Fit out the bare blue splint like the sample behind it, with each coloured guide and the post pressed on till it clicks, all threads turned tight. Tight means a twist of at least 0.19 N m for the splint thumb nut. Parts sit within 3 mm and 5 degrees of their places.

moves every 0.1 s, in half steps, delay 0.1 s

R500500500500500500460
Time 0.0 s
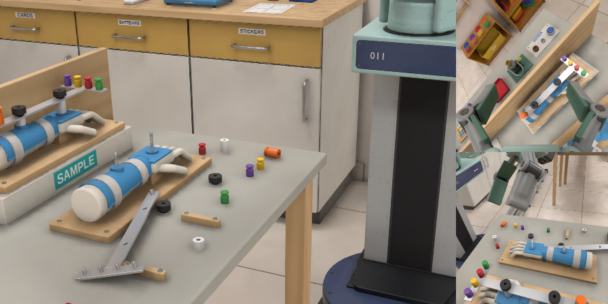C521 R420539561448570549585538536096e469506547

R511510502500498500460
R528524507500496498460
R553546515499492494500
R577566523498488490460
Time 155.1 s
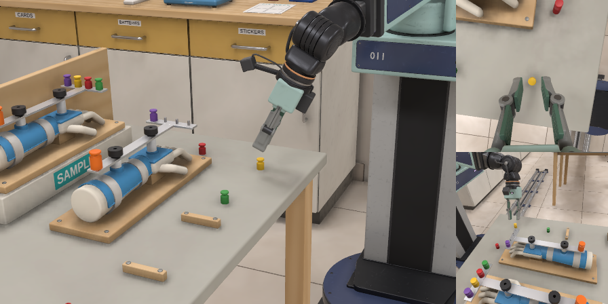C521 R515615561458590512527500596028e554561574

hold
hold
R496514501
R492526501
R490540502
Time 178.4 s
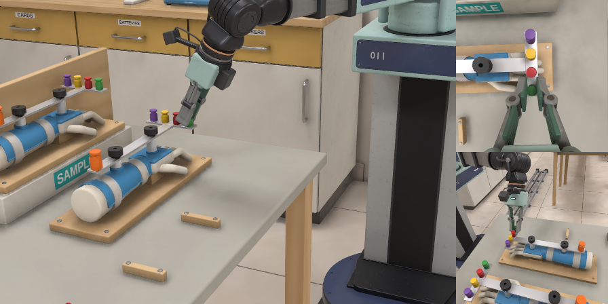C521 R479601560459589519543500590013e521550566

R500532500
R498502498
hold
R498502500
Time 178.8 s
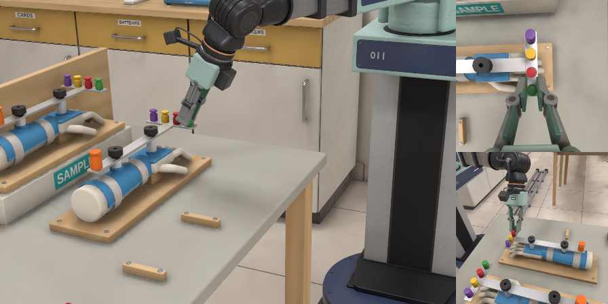C521 R479601560459589519543500590013e521550566

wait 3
R500500500
R500498500
hold
hold
R500498500500500500511
hold
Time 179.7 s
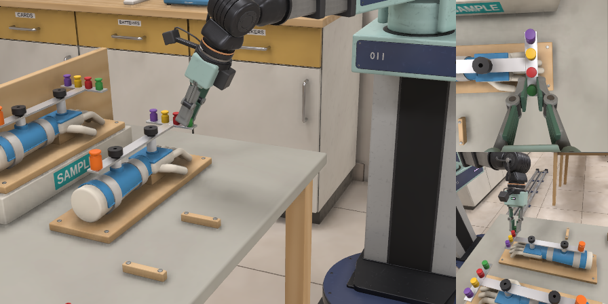C521 R479601560459589519543500590013e521550566

hold
R500498500
hold
hold
hold
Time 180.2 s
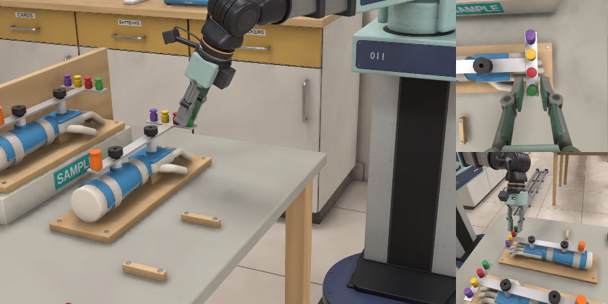C521 R479601560459589519543500590024e520550566

hold
R504486497
R511468494
R518440485
R517420471
R502410443
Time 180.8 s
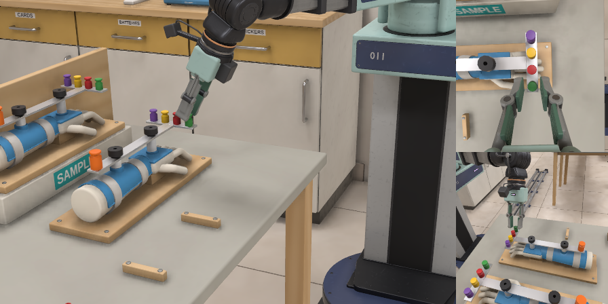C521 R481595559459589519543500590024e522543564

R483410418500500500535
R470418402
R466428402
R472446422
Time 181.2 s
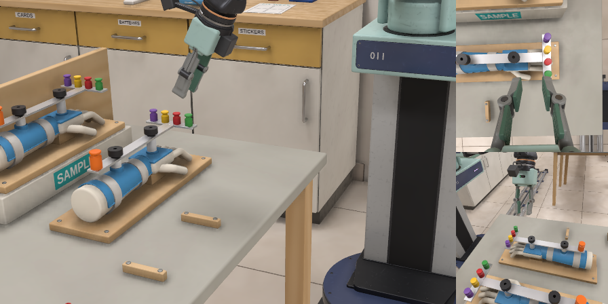C521 R479580546459589519543500590052e518531551

R480464445
R489480472
R494490487
hold
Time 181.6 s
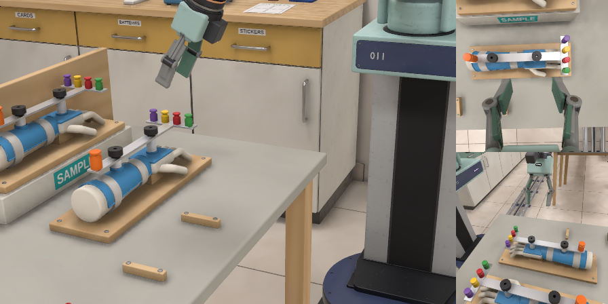C521 R476574537460589519543500590059e515527544

hold
hold
hold
hold
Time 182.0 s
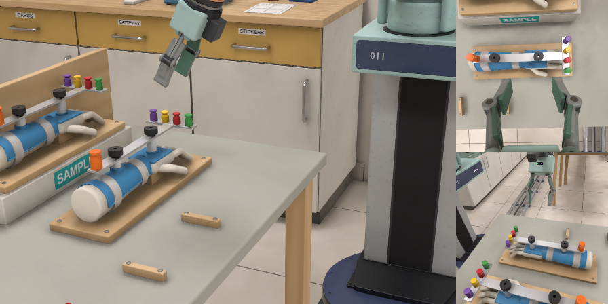C521 R476574537459589519543500590059e515527544

hold
hold
hold
hold
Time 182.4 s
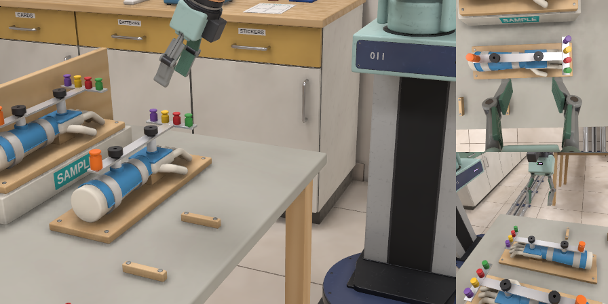C521 R475574537459589519543500590059e515527544

hold
hold
hold
hold
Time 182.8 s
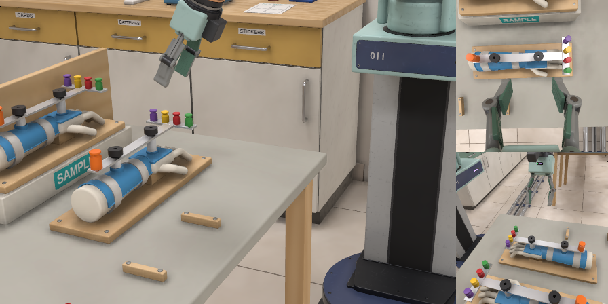C521 R475574537459589519543500590059e515527544

done
